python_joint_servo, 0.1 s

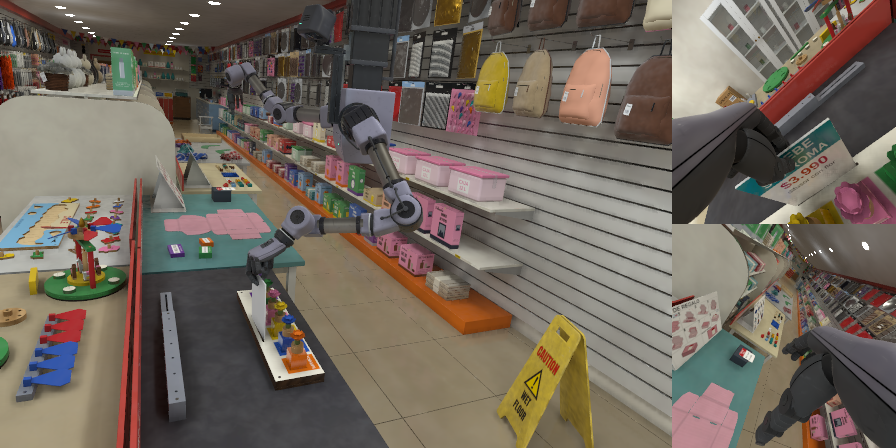R joints 78 47 50 158 94 -152, 540 -746 609, -6 -20 -98, 15 -97 19, 96, tips 15 -12 123, 26 105 124, 5 106 125, -16 106 122, -40 102 103. L joints -34 39 120 0 -49 44, 346 433 184, 7 9 -99, -97 -22 -9, 0, tips 15 -38 123, 21 -51 125, 5 -51 125, -12 -43 55, -28 -40 51. Torso joints 628. Base. Camera 309 1682 745, -14 -95 -28, -99 12 8
right.servo_j([1.357, 0.815, 0.869, 2.753, 1.635, -2.659])
right.gripper.move(0.096)
right.move_thumb(0.015, -0.012, 0.123)
right.move_index(0.026, 0.105, 0.124)
right.move_middle(0.005, 0.106, 0.125)
right.move_ring(-0.016, 0.106, 0.122)
right.move_little(-0.040, 0.102, 0.103)
left.servo_j([-0.592, 0.680, 2.097, 0.003, -0.863, 0.775])
left.gripper.move(0.000)
left.move_thumb(0.015, -0.038, 0.123)
left.move_index(0.021, -0.051, 0.125)
left.move_middle(0.005, -0.051, 0.125)
left.move_ring(-0.012, -0.043, 0.055)
left.move_little(-0.028, -0.040, 0.051)
torso.move(0.628)
base.move(0.000, 0.000, 0.000)

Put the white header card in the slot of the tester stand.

left.servo_j([-0.596, 0.689, 2.083, 0.017, -0.837, 0.786])
left.move_thumb(0.019, -0.068, 0.108)
left.move_index(0.019, -0.031, 0.115)
left.move_middle(0.005, -0.038, 0.117)
left.move_ring(-0.012, -0.043, 0.056)
